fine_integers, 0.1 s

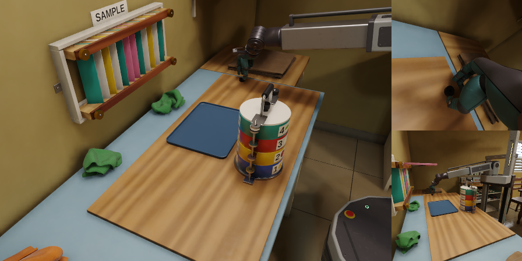R 730 -432 47, 0 0 -100, 26 -97 0, 38, tips 15 21 122, 24 74 123, 6 74 123, -8 32 78, -19 32 71. Base. Camera 817 840 640, 8 -81 -58, -100 -9 -2
73039,-43240,4664,-31149,-4046,30,3776,1456,2116,12209,2356,7376,12315,640,7408,12296,-846,3162,7798,-1858,3221,7056,0,0,0

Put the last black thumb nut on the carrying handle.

73002,-43253,3260,-31152,-4046,13,3804,1465,2092,12211,2353,7380,12314,636,7355,12292,-846,3151,7766,-1828,3245,7106,-1,-5,0
